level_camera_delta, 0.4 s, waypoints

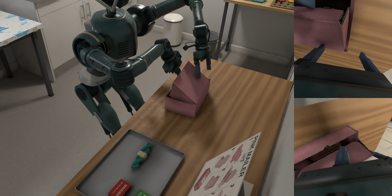R 167 766 1146, 47 87 16, 42 -37 83, 0. L 295 759 1162, 17 95 -25, 59 11 80, 110. Base. Camera 1682, 0 63 78, 100 0 0

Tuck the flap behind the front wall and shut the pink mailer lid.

R493514500500500500500 L494511503501501500501 B500500500
